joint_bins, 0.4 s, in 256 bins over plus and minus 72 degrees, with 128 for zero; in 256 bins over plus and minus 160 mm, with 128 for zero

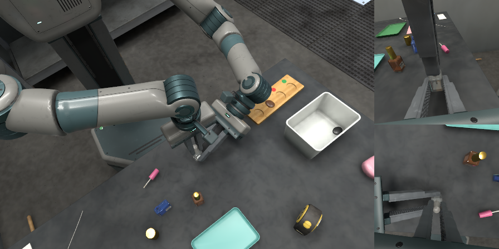R joints 85 -6 -99 65 -92 80 -109, 634 141 70, 0 0 -100, 0 -100 0, 15. L joints 29 32 -27 83 95 -73 110, 633 147 19, 10 -86 -50, -99 -11 0, 27. Torso joints 720. Camera 920 53 724, -49 14 -86, 50 85 -14

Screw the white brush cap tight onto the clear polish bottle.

128 128 128 128 128 128 153 19 128 128 128 128 128 128 128 43 128
